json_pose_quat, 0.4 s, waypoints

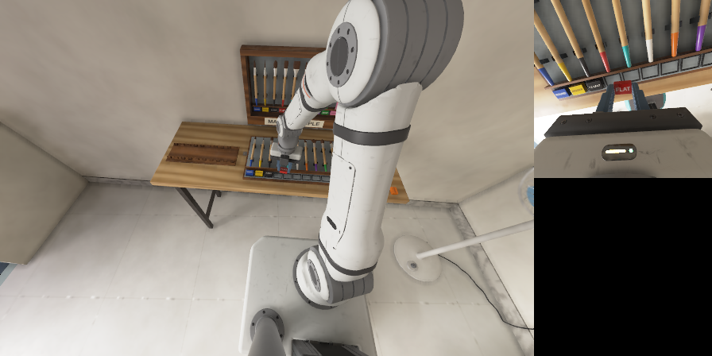R 445 119 58, 0 0 -100, -15 -99 0, 31. Base. Camera -6 156 655, 55 4 -83, 8 -100 0
{"arm": {"position": [0.445, 0.119, 0.058], "rotation": [0.002, 0.997, -0.077, -0.001], "gripper": 0.031}, "base": [0.000, 0.000, 0.000]}

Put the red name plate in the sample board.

{"arm": {"position": [0.447, 0.141, 0.048], "rotation": [-0.001, 1.000, 0.001, -0.002], "gripper": 0.001}}
